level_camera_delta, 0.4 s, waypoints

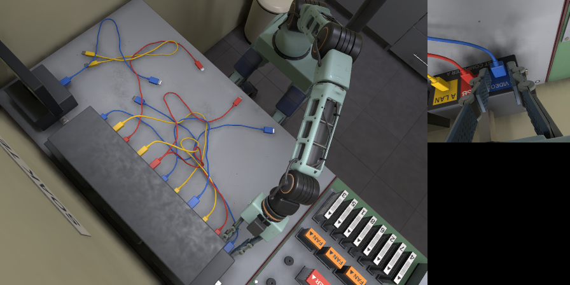R 155 911 20, -40 82 -41, 72 0 -70, 30. Base. Camera 1786, 11 94 32, 99 -12 0

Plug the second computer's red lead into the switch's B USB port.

R508486508499500500501 B500500500
